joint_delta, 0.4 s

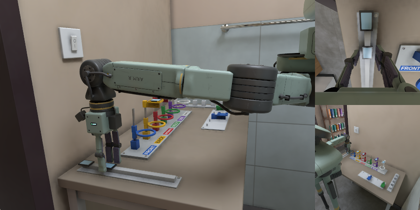R joints -76 98 86 77 83 95 -6, 707 357 34, 0 0 -100, 6 -100 0, 43. Torso joints 610. Base. Camera 313 834 324, 42 -88 -22, -90 -42 -5

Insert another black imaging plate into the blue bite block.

R500500500500500500500482 B500500500
